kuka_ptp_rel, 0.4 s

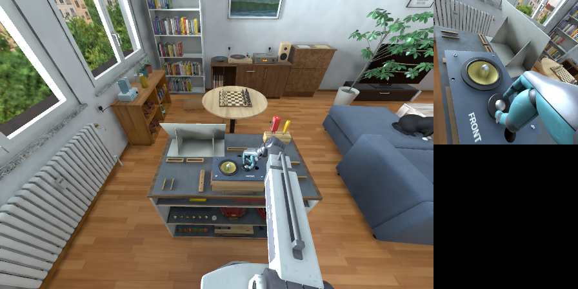R joints 9 87 55 31 -71 -50, 626 11 166, -14 8 -99, 79 62 -6, 14, tips 15 24 122, 15 70 123, 6 36 87, -9 31 78, -18 32 70. Torso joints 694. Base. Camera 36 173 879, 73 2 -69, 2 -100 0

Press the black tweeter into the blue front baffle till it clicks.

PTP_REL {A1 -0.23, A2 1.19, A3 2.6, A4 -0.71, A5 -1.05, A6 0.99}
GRIP(19.0)
SET_thumb({thumb_x -0.4, thumb_y -1.9, thumb_z 0.3})
SET_index({index_x -0.9, index_y 4.5, index_z 0.4})
